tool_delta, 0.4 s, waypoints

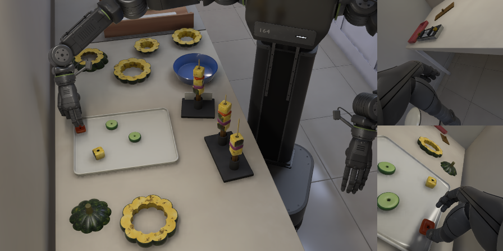R -348 988 1055, 11 99 1, 15 0 -99, 44, tips 13 11 105, 20 67 105, 6 67 105, -8 34 55, -18 33 50. L 437 964 799, 0 100 0, 31 0 95, 81, tips 13 10 103, 18 -89 104, 3 -90 105, -11 -90 102, -24 -88 86. Base. Camera 1850, 0 70 72, 100 0 0

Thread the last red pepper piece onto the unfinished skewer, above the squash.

R489496545500499500501t500499500i500500500m500500500r500500500l500500500 L500500500500500500500 B500500500
